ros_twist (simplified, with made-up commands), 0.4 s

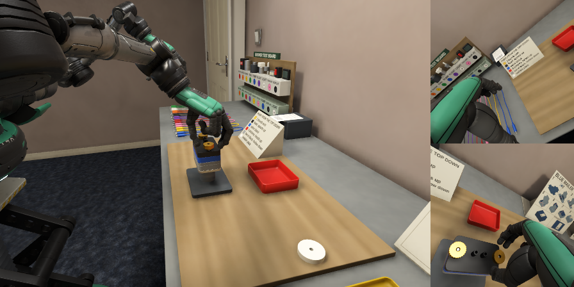R 566 -14 948, 1 0 -100, 95 -33 1, 41, tips 15 19 124, 24 75 125, 7 75 125, -10 40 66, -21 39 60. L 489 325 1068, 0 0 -100, -100 0 0, 96, tips 15 12 123, 21 -106 124, 4 -106 125, -12 -107 122, -28 -104 102. Camera 472 -537 1165, 19 90 -39, 98 -22 -3

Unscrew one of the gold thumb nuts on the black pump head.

right_twist: {linear: {x: 0.000, y: 0.001, z: -0.004}, angular: {x: 0.00, y: 0.00, z: 0.00}}
right_gripper: {position: 0.039}
right_thumb: {thumb_x: 0.000, thumb_y: 0.007, thumb_z: 0.000}
right_index: {index_x: 0.000, index_y: -0.008, index_z: 0.000}
right_middle: {middle_x: 0.000, middle_y: -0.008, middle_z: 0.000}
right_ring: {ring_x: 0.000, ring_y: 0.000, ring_z: 0.000}
right_little: {little_x: 0.000, little_y: 0.000, little_z: 0.000}
left_twist: {linear: {x: 0.000, y: 0.000, z: 0.000}, angular: {x: 0.00, y: 0.00, z: 0.00}}
left_gripper: {position: 0.096}
left_thumb: {thumb_x: 0.000, thumb_y: 0.000, thumb_z: 0.000}
left_index: {index_x: 0.000, index_y: 0.000, index_z: 0.000}
left_middle: {middle_x: 0.000, middle_y: 0.000, middle_z: 0.000}
left_ring: {ring_x: 0.000, ring_y: 0.000, ring_z: 0.000}
left_little: {little_x: 0.000, little_y: 0.000, little_z: 0.000}
